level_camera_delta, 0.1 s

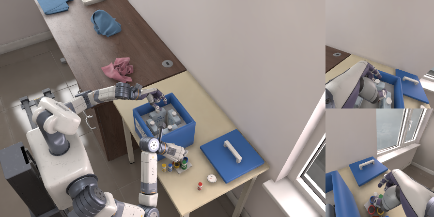R 78 1394 887, 26 82 52, 90 -1 -44, 17, tips 15 24 124, 15 69 126, 7 43 74, -10 40 66, -21 39 60. L -13 1267 1072, 66 65 -39, -51 0 -86, 20, tips 15 -22 124, 15 -71 125, 6 -43 74, -10 -41 66, -21 -39 59. Base. Camera 1557, -1 77 64, 100 1 0

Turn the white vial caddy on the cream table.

R501509502500500500501t500500500i500500500m500500500r500500500l501500500 L500500500500500500499t501500500i500500500m500500500r500500499l500499499 B500500500
